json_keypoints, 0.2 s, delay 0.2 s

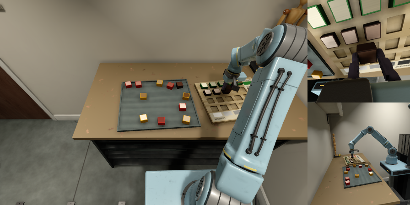R 581 -217 88, 0 0 -100, 11 -99 0, 35. Base. Camera 16 183 662, 63 -1 -78, -2 -100 0
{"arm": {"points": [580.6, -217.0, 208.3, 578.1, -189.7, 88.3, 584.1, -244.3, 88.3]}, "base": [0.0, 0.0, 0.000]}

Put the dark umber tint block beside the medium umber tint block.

{"arm": {"points": [612.6, -285.6, 192.2, 611.6, -275.6, 72.2, 614.1, -295.8, 72.2]}, "base": [0.0, -0.2, 0.000]}
